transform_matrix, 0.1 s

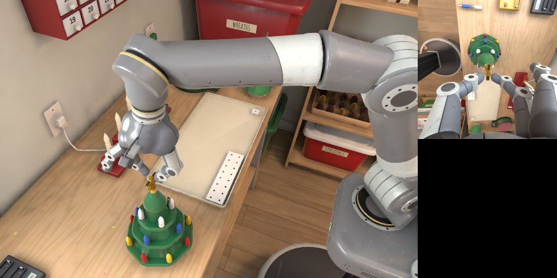R 598 263 334, 7 0 -100, 100 2 7, 14, tips 0 -19 176, 30 97 175, 0 18 178, -30 97 175. Camera 322 626 896, 26 -65 -72, -92 -40 3
matrix: -0.020 0.997 0.073 0.598 1.000 0.020 0.003 0.263 0.002 0.073 -0.997 0.334; gripper: 0.014; thumb: 0.000 -0.019 0.176; index: 0.030 0.097 0.175; middle: 0.000 0.018 0.178; ring: -0.030 0.097 0.175

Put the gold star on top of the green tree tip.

matrix: -0.020 0.997 0.073 0.570 1.000 0.020 0.003 0.251 0.002 0.073 -0.997 0.363; gripper: 0.054; thumb: 0.000 -0.042 0.176; index: 0.030 0.114 0.165; middle: 0.000 0.041 0.178; ring: -0.030 0.117 0.163
